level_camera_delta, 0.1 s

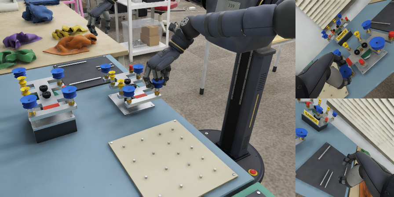R -213 365 1188, 1 100 0, -87 0 -49, 37, tips 15 21 124, 24 72 125, 6 73 125, -10 40 66, -21 39 59. L 38 434 818, 0 100 0, 94 0 34, 32, tips 15 -22 125, 24 -69 125, 6 -69 125, -10 -43 56, -22 -42 51. Base. Camera 547, 0 52 85, 100 -1 0

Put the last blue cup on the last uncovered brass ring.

R500500500500500500501t500500500i500500500m500500501r500500500l499500500 L500502500500500500486t500492499i500503500m500504499r500500500l500500500
